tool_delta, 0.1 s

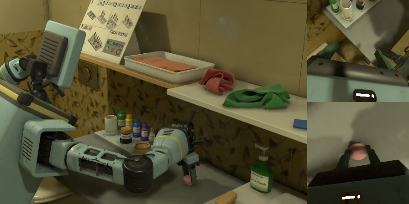R 145 813 1517, 17 98 7, 41 -1 -91, 50. L -455 627 1953, 59 79 -17, -27 0 -96, 110. Base. Camera 832, 0 31 95, 100 0 0

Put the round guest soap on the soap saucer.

R502496490500500500495 L500500500 B500500500
